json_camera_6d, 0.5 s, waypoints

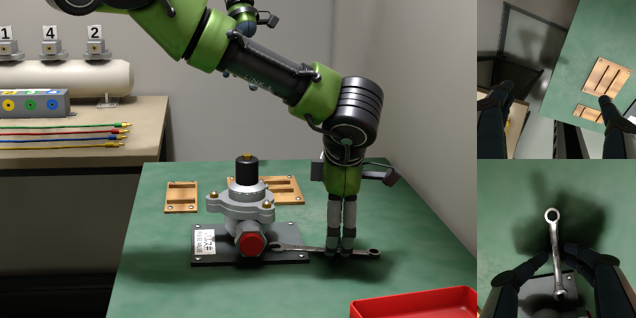R 151 128 981, -2 95 32, -5 32 -95, 23, tips 0 -21 146, 12 20 147, -12 20 147. L 7 -176 1362, 0 95 32, 32 30 -90, 126, tips 0 75 145, 12 -73 147, -12 -74 147. Base. Camera 457, 0 -95 -32
{"right": {"position": [0.151, 0.128, 0.981], "rotation": [0.999, 0.035, -0.041, -0.050, 0.317, -0.947], "gripper": 0.023, "thumb": [0.000, -0.021, 0.146], "index": [0.012, 0.020, 0.147], "middle": [-0.012, 0.020, 0.147]}, "left": {"position": [0.007, -0.176, 1.362], "rotation": [0.948, -0.104, 0.302, 0.319, 0.303, -0.898], "gripper": 0.126, "thumb": [0.000, 0.075, 0.145], "index": [0.012, -0.073, 0.147], "middle": [-0.012, -0.074, 0.147]}, "base": [0.000, 0.000, 0.000]}

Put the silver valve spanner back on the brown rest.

{"right": {"position": [0.151, 0.091, 0.968], "rotation": [0.999, 0.035, -0.040, -0.050, 0.317, -0.947], "gripper": 0.040, "thumb": [0.000, -0.029, 0.146], "index": [0.012, 0.028, 0.147], "middle": [-0.012, 0.028, 0.147]}, "left": {"position": [0.007, -0.176, 1.362], "rotation": [0.948, -0.104, 0.302, 0.319, 0.302, -0.898], "gripper": 0.126, "thumb": [0.000, 0.075, 0.145], "index": [0.012, -0.074, 0.147], "middle": [-0.012, -0.073, 0.147]}, "base": [0.000, 0.000, 0.000]}
